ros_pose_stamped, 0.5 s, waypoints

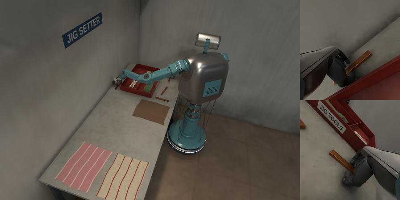R 421 97 -2, 0 0 -100, 61 79 0, 15, tips 17 25 106, 17 68 108, 6 43 74. L 480 702 -1, 0 0 -100, -57 -82 0, 16, tips 17 -26 106, 17 -69 108, 6 -44 74. Base. Camera -1171 1111 1292, 67 -33 -66, -39 -92 6
right_pose: {position: {x: 0.4208, y: 0.0970, z: -0.0016}, orientation: {x: 0.324, y: 0.946, z: 0.001, w: 0.001}}
right_gripper: {position: 0.0153}
right_thumb: {thumb_x: 0.0170, thumb_y: 0.0254, thumb_z: 0.1059}
right_index: {index_x: 0.0171, index_y: 0.0680, index_z: 0.1076}
right_middle: {middle_x: 0.0063, middle_y: 0.0434, middle_z: 0.0741}
left_pose: {position: {x: 0.4796, y: 0.7025, z: -0.0014}, orientation: {x: 0.954, y: -0.299, z: 0.000, w: 0.000}}
left_gripper: {position: 0.0158}
left_thumb: {thumb_x: 0.0168, thumb_y: -0.0255, thumb_z: 0.1060}
left_index: {index_x: 0.0171, index_y: -0.0691, index_z: 0.1076}
left_middle: {middle_x: 0.0062, middle_y: -0.0435, middle_z: 0.0742}
base: {forward: 0.0000, left: 0.0000, turn_left: 0.000}

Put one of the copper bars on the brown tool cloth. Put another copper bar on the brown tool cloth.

right_pose: {position: {x: 0.4209, y: 0.0969, z: -0.0061}, orientation: {x: 0.324, y: 0.946, z: 0.001, w: 0.001}}
right_gripper: {position: 0.0155}
right_thumb: {thumb_x: 0.0169, thumb_y: 0.0252, thumb_z: 0.1059}
right_index: {index_x: 0.0171, index_y: 0.0678, index_z: 0.1076}
right_middle: {middle_x: 0.0062, middle_y: 0.0434, middle_z: 0.0735}
left_pose: {position: {x: 0.4802, y: 0.7021, z: -0.0079}, orientation: {x: 0.954, y: -0.300, z: 0.000, w: 0.000}}
left_gripper: {position: 0.0172}
left_thumb: {thumb_x: 0.0168, thumb_y: -0.0244, thumb_z: 0.1068}
left_index: {index_x: 0.0162, index_y: -0.0696, index_z: 0.1088}
left_middle: {middle_x: 0.0062, middle_y: -0.0435, middle_z: 0.0743}
base: {forward: 0.0000, left: 0.0001, turn_left: 0.000}
